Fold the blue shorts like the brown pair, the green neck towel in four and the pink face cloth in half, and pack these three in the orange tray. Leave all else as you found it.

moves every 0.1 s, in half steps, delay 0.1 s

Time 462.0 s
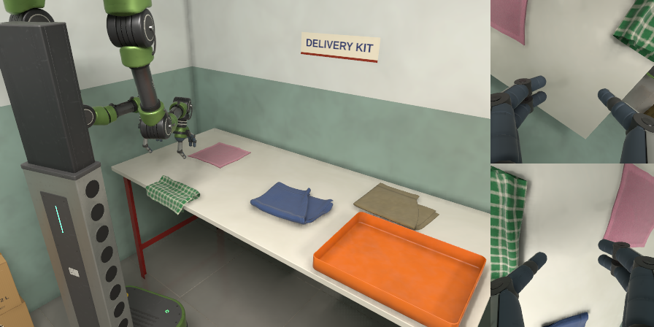C526 R425686676515593533538464585069t500456645i512543647m488543647e412623587 L379686696514593533463536415070t500544645i512457647m488457646e323623626

R498498498
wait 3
R498498498
hold
hold
B502501499
B509503496
B519506491
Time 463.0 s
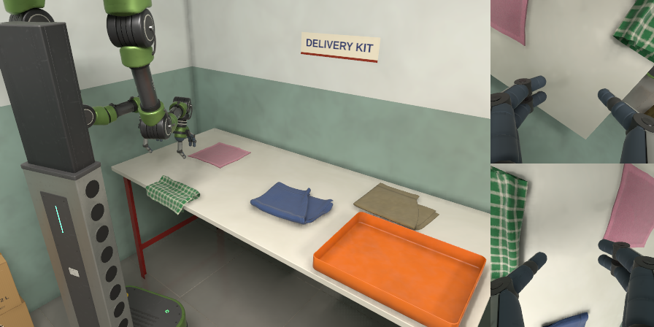C526 R425686676514593533538464585069t500456645i512543647m488543647e412623587 L380686696514593533462536415070t500544645i512457647m488457646e323623626

B529510485
B538513481
B546515477
B551516475
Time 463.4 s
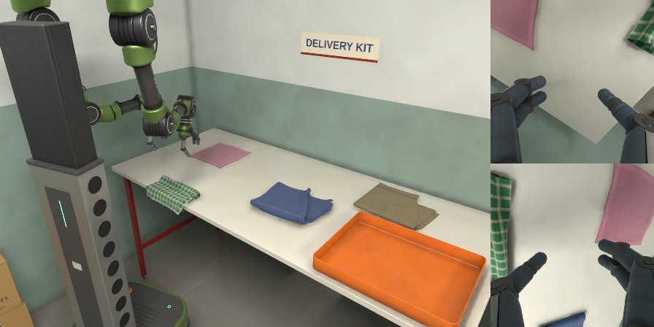C526 R430686684516593533541464584069t500456645i512543647m488543647e414623596 L385686706516593533459536416070t500544645i512457647m488457646e327623639

B554517473
B556518472
B556517472
B553517473
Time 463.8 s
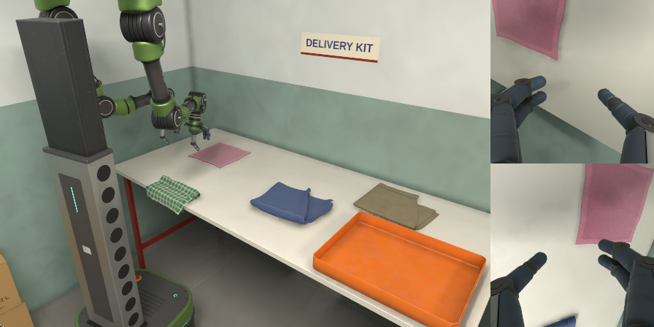C526 R442686701518593531547464581069t500456645i512543647m488543647e418623614 L399686727518593531453536419070t500544645i512457647m488457646e335623663

B548515475
B542514478
B535511483
B526509487
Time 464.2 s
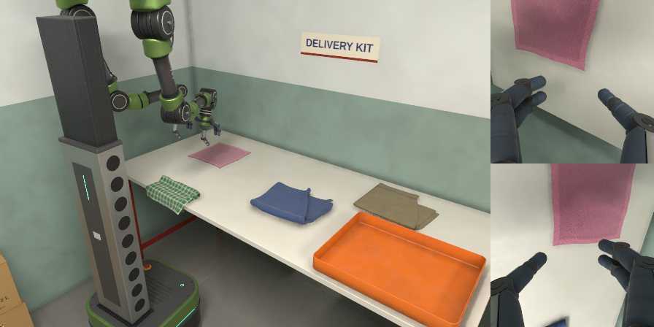C526 R454686716520593529553464577069t500456645i512543647m488543647e424623630 L413687744520593530447536423070t500544645i512457647m488457646e344623685

B516505492
hold
hold
B500500500
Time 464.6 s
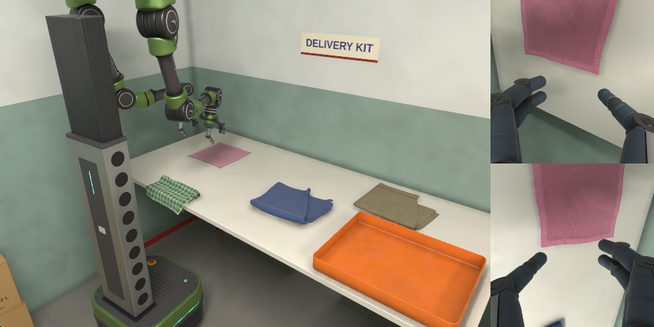C526 R458686721521593529555464576069t500456645i512543647m488543647e426623636 L418687750521593529445536424070t500544645i512457647m488457646e348623693

B502501499
B504502498
B505502498
B506502497
